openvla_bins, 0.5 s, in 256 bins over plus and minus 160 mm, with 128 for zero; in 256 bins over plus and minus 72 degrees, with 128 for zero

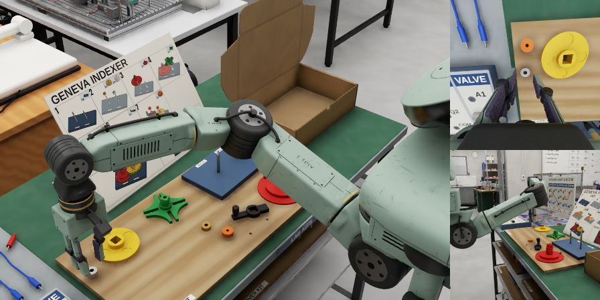R -269 214 1157, 1 80 59, 69 -43 57, 32. Base. Camera 926, 0 -81 -59

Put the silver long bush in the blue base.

127 131 130 128 128 128 67 128 128 128
